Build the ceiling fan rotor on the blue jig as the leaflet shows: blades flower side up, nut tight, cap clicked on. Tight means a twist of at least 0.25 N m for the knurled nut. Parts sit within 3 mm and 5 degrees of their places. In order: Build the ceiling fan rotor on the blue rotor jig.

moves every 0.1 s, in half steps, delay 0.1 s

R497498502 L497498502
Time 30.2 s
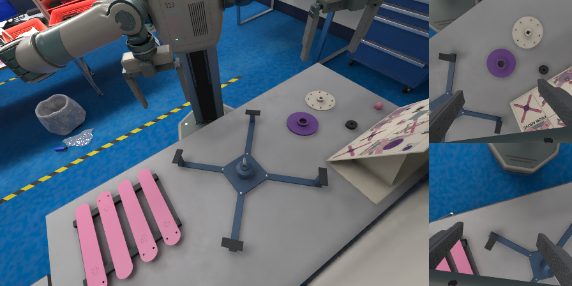C555 R447612371500600500599500514128e364564375 L571593385500600500599500514128e612538458

B504498505
B514493519
R499500498 B527488535
B538484548
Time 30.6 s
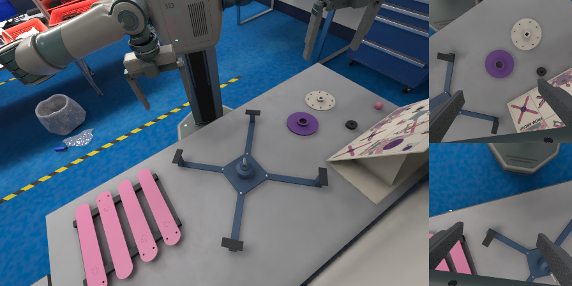C555 R451611368500600500598500518128e367564370 L574592386500600500598500518128e612538459

B544481556
B544481557
B539483551
B529487539
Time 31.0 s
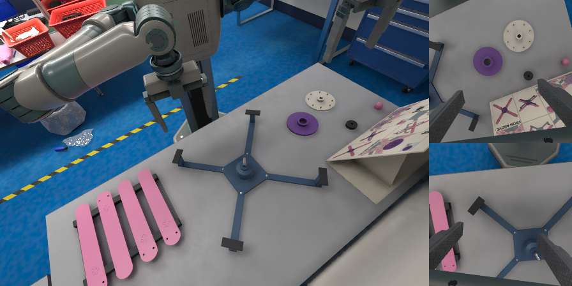C555 R468612347500600501594500534128e385565339 L587593385500600501594500534128e612538465

B517493523
hold
hold
hold
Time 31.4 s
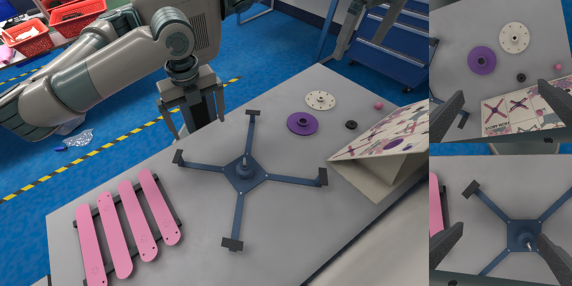C555 R475612343500600500592500539128e395564325 L592592388500600500592500539128e613538470

hold
hold
hold
hold
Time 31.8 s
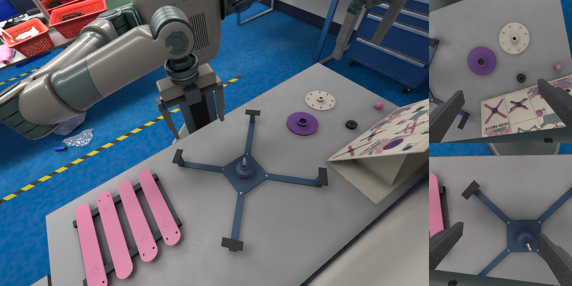C555 R476612342500600500592500539128e395564325 L592593387500600500592500539128e613538469

hold
R486502497500500500460e485490503 L497508507500500500460
R471510488500500500460e466484506 L499522510500500500460
R445520474500500500460e436496508 L501548521500500500460
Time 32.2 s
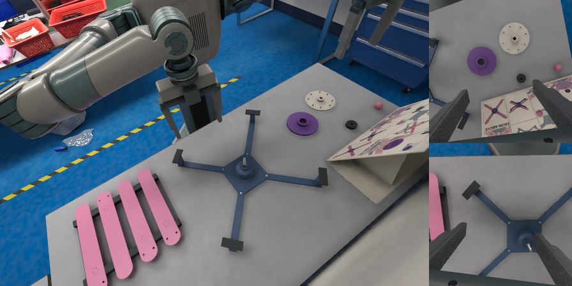C555 R474613341499600500592500539089e392563325 L592594388500600500592500539088e613539470

R421530463500498500478e414518511 L504570531500500500460
R395540452500496500500e388532518 L506596542
R376548442500494500500 L507616551
R366554437500492500500 L508628557
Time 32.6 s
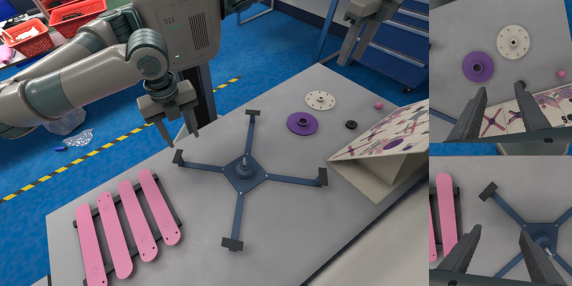C555 R460618335500600500591500541067e380565327 L593607393500600500592500539048e615544474

R363556436500492500500 L509632558e517570551
R362554435500492500500 L509634558e513566553
R364554433498492501500 L510634560499500498500e509564551
R364556433498492501500 L509632561e507564551
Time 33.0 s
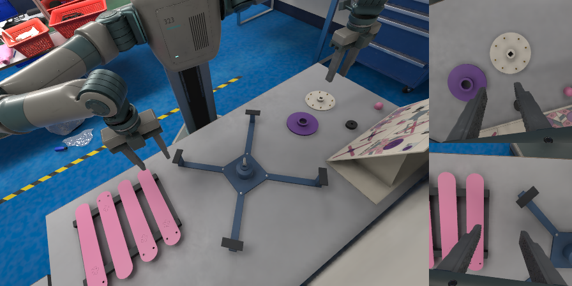C555 R434629321500600501589499546067e351574337 L595634404500600500592500539048e619560486

R365558435498492501500 L510628560
R366562437498492501500 L510614556
R370568439498492501500 L508596549
R373576440498492501500 L505568537e499540527
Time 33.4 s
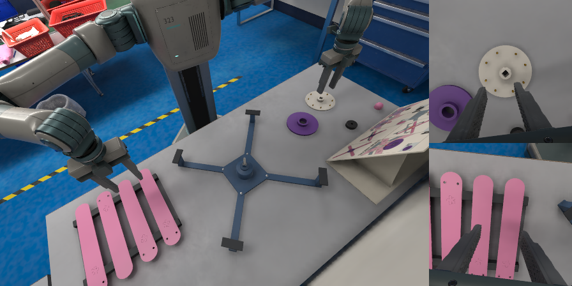C555 R413639311500600501587499550067e338578345 L597653413500600500592500539048e619568493

R379582442498492501500 L503544527
R392582448 L502522513
R411576458
R435558470
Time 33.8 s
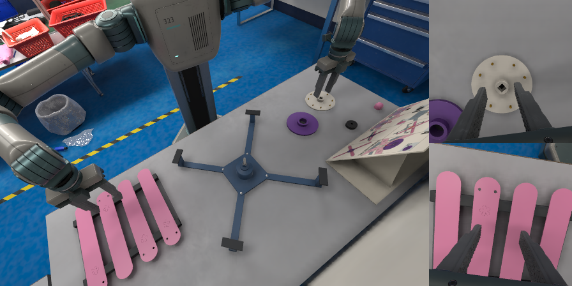C555 R393653301500600501585499553067e328583354 L598661417500600500592500539048e619574497

R459538481
R480518491
hold
hold
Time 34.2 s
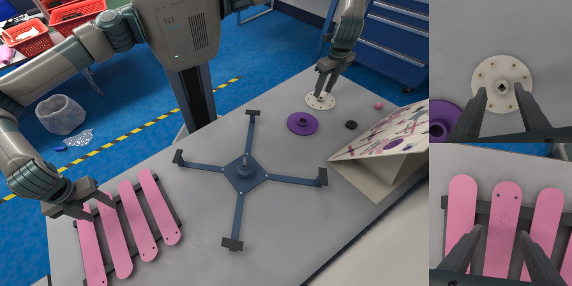C555 R386660298500600500585500553067e325585357 L598661417500600500592500539048e619574497

R500498500
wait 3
L499498503
R499496503
hold
L499498503
hold
hold
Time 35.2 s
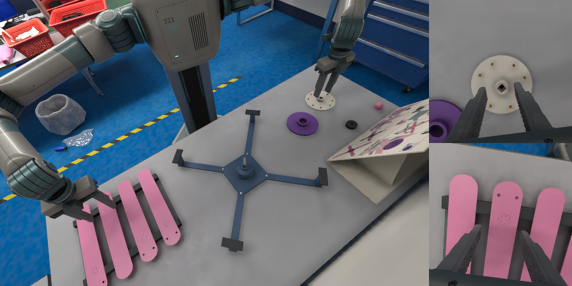C555 R386660298500600500585500553067e325585357 L598661417500600500592500539048e619574497

L501506502
L503514498
L503530498
L505540497
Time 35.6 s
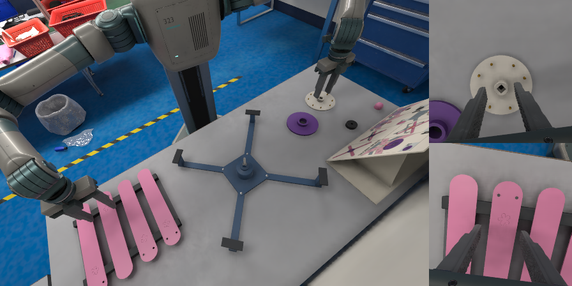C555 R386660298500600500585500553067e325585357 L598663417500600500592500539048e619574497

L502538499
L501528502e503514493
L501516502498500501500
hold
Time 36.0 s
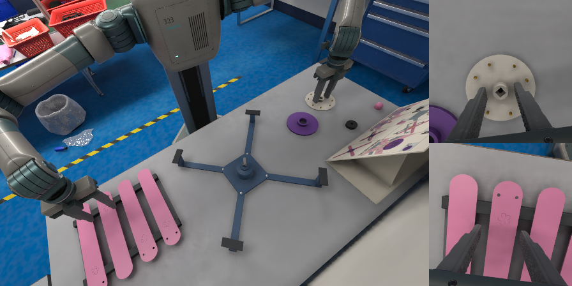C555 R386660298500600500585500553067e325585357 L599669417500600500592500539048e619575495

hold
L498498501500500500460
L498498501500500500460
L498498501500500500460
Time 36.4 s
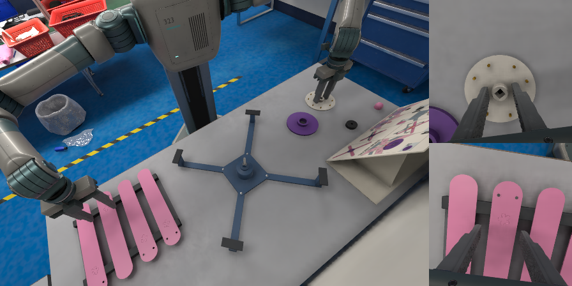C555 R386660298500600500585500553067e325585357 L599670417500600500592500539027e619576495

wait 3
L499486503
L498470501
L498444501
L495418496
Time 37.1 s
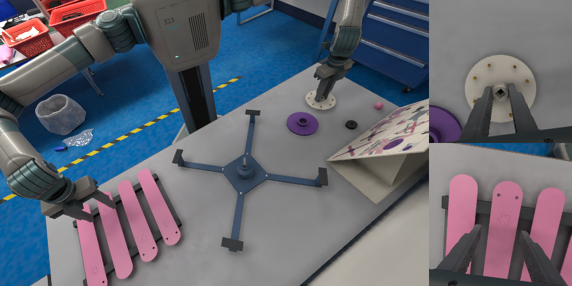C555 R386660298500600500585500553067e325585357 L599667417500600500592500539027e619576497

L479398483500498500500
L456390462500494500500
L429402439502492499500
L410422420503488501500e506438377
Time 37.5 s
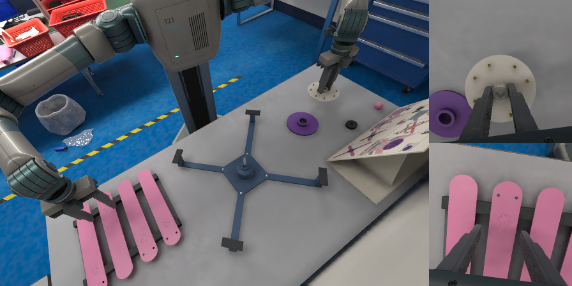C555 R386660298500600500585500553067e325585357 L594650412500600499591500541027e620571491

L398440409501486502500
L393454405500486500500
L390466404498486501500
L389476403498486501500e468454344
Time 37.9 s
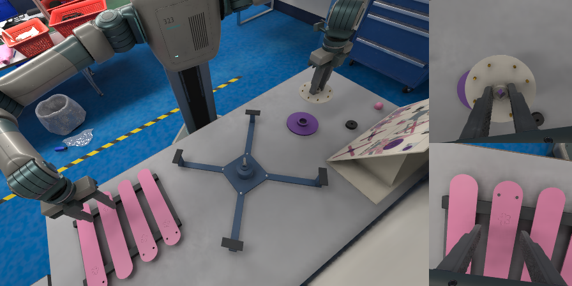C555 R386660298500600500585500553067e325585357 L577639396501600500587499549027e618561465

L388488401499486503500e459460345
L389494398498486501500e446466344
L387500399498486501500e441480350
L387502399498486501500e432486355
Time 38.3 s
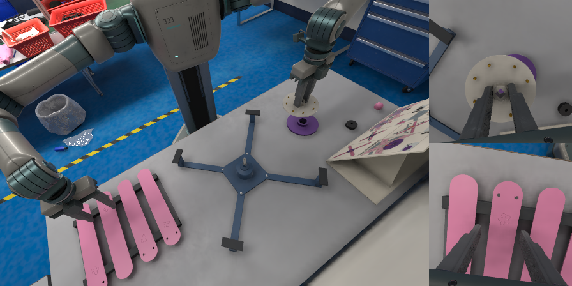C555 R386660298500600500585500553067e325585357 L557637378500600501583499556027e610554438

L388504401498486501500e424490361
L390504400498486501500e417494368
L390504400498486501500e409498375
L390502400498486501500e406502385
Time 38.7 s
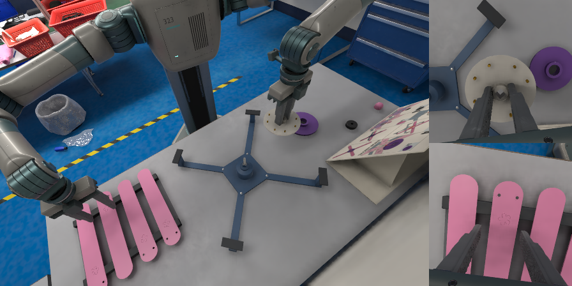C555 R386660298500600500585500553067e325584357 L540638362500600501578499562027e600552419

L390502400497488499500e401506392
L392502403497490499500e397510400
L405502412e405512416
L419500426497496502500e415512431
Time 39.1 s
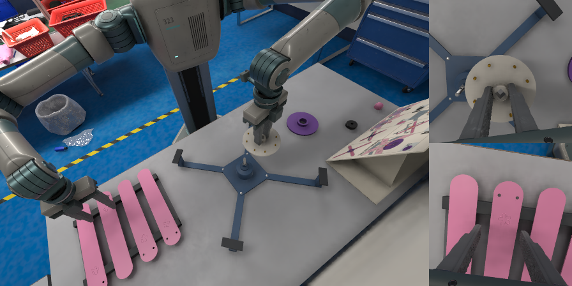C555 R386660298500600500585500553067e325585357 L520639345501600501573499568027e582553399

R502496503 L444500446
L464500466
L484498482
hold
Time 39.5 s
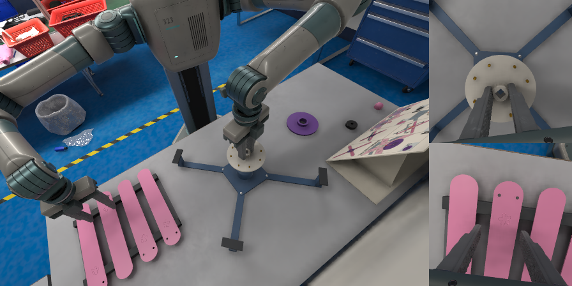C555 R386660298500600500585500553067e325584357 L507639333500600501572500569027e569554389

hold
hold
L501504502
L501510502
L501522502
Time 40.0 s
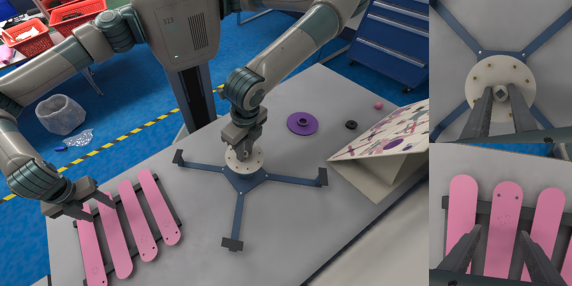C555 R386660298500600500585500553067e325584357 L507639332500600500572500569027e569554389

L502532503
L502542503
L502544503
L501538502
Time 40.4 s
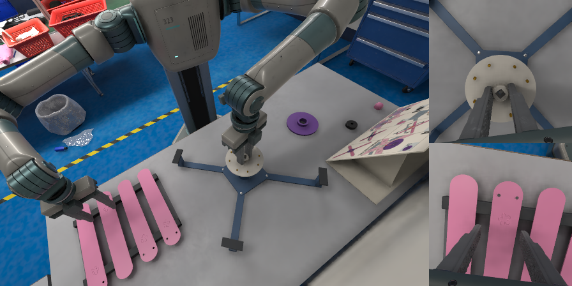C555 R386660298500600500585500553067e325584357 L507645332500600500572500569027e569558388

L499530503
L499526503
L501522502
L502520503
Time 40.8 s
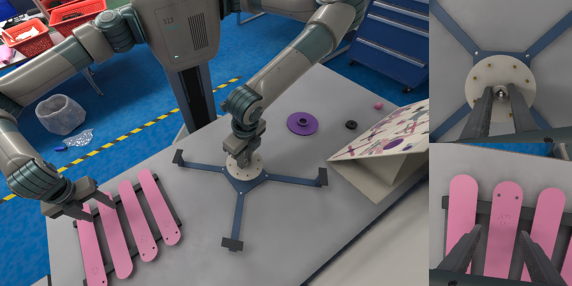C555 R386660298500600500585500553067e325584357 L507651332500600500572500569027e569562388

L502516503
hold
hold
hold
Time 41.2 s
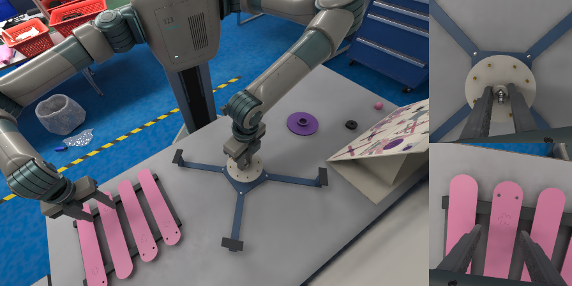C555 R386660298500600500585500553067e325584357 L507655332500600500572500569027e569564387

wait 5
R502504503500498500500 L502498503500500500512
R505512504
R508526505
R508534505
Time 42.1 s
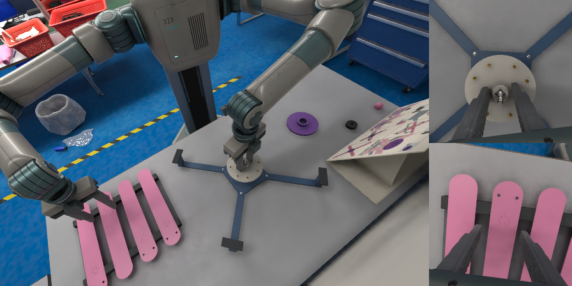C555 R386661298500600500584500554067e326585357 L507655332500600500572500569039e569564387

R505534504 L499490503
R502526503 L499480503
L499460503
R501504504499500498460 L502444503
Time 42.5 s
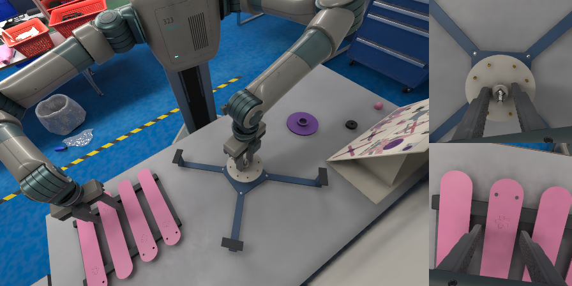C555 R387667298500600500584500554067e326587356 L507653332500600500572500569039e569562388

R501500504499500498460 L501432502e493458504
R499498503500500500460 L501430502e494458506
R499498503500500500490 L499444503
R501498502500500500490 L499462503
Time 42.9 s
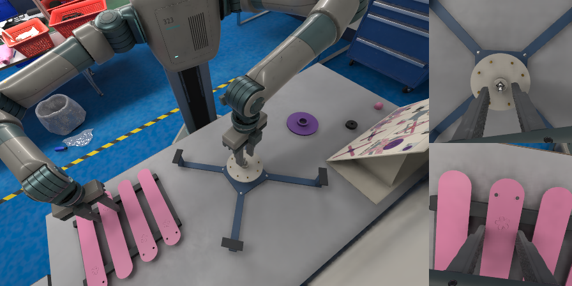C555 R387668298500600500584500554052e326587357 L507643332500600500572500569039e569556389

R501498502498500501490 L501480502
hold
L502496503
hold
